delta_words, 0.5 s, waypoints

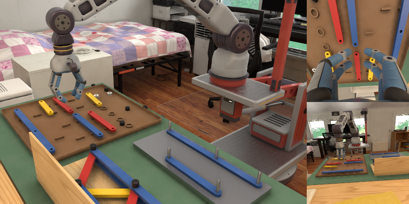R -286 421 966, 0 100 0, -82 0 -58, 29, tips 18 -23 147, 18 23 147, -18 23 146, -18 -23 146. Base. Camera 508, 0 42 91, 100 -1 0

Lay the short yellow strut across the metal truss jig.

R left 107 down 21 away 61 cw 1t500500500i500500500m500500500r500500500
